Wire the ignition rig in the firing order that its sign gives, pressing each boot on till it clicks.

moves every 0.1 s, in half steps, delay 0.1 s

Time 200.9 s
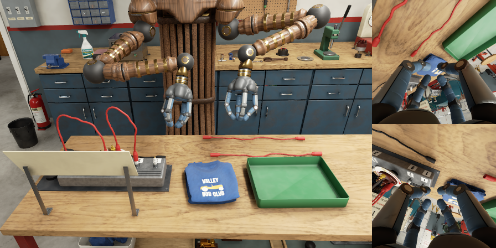C531 R483652507480584450588493453032t500474679i525500679m500525679r475500679e393597546 L557648511486588454599512492031t500526679i525501679m500475679r475500679e655554593

R565510529528478512500e568424470 L592512523517516477500
R562512531527478510500e566460478 L589516523515518478500
R559512531525476511500e564492484 L586516522515518478500e506516503
R556516530526476513500e565508486 L582518522517516477500e509528495
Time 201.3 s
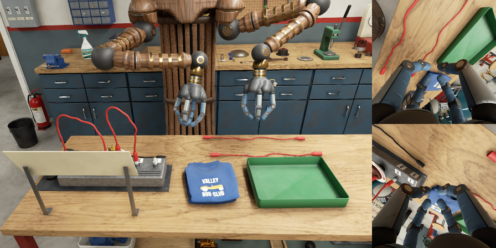C531 R497655514479591464595510469032t500474679i525500679m500525679r475500679e409581539 L578651515496594465598497480031t500526679i525501679m500475679r475500679e656542603

R556520530526476513500e569494488 L578522524518516478500e495508482
R552520530526476513500e570478490 L573522523517518477500e493506476
R549520529523476512500e569494492 L569522523515518478500e504536479
R548522532525478511500e567518496 L565526525515516478500e499536470
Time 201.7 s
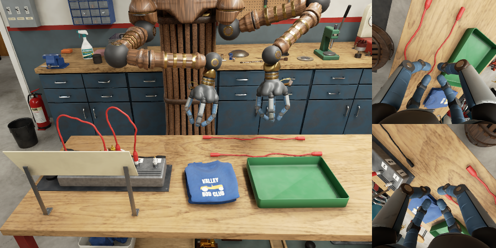C531 R510659520475594478597524490032t500474679i525500679m500525679r475500679e425577536 L596656520508597476593484466031t500526679i525501679m500475679r475500679e658543608

R547526533526478513500e566530499 L564528523514516476500
R541528532524476514500e563530501 L557530523514518476500
R537530532523476512500e566530503 L552532523517518477500
R537532532523478512500e570516506 L548536523517516477500
